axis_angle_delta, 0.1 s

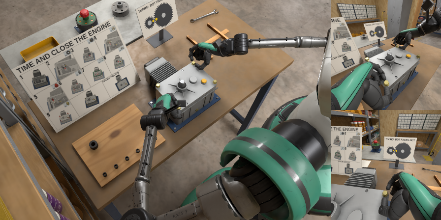R 517 -97 1001, 9 56 -82, 98 -17 -1, 12, tips 17 28 106, 17 66 108, 6 44 74, -10 40 66, -21 40 59. L 390 88 999, -22 -53 -82, -93 38 1, 9, tips 18 -30 105, 19 -64 107, 6 -44 71, -9 -40 62, -21 -39 57. Base. Camera 5 471 1926, 39 -32 -87, -63 -78 0

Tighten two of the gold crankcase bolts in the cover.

right position: 0.0 0.0 0.0; rotation: -0.41 0.04 0.91 0.2; gripper: 1.2; thumb: 0.0 0.0 0.0; index: 0.0 0.0 0.1; middle: 0.0 0.0 0.0; ring: 0.0 0.0 0.0; little: 0.0 0.0 0.0
left position: -0.1 0.1 -0.2; rotation: 0.00 0.00 1.00 9.5; gripper: 1.0; thumb: 0.0 0.0 0.0; index: -0.1 -0.1 0.1; middle: 0.0 0.0 0.0; ring: 0.0 -0.1 0.0; little: 0.0 0.0 0.0
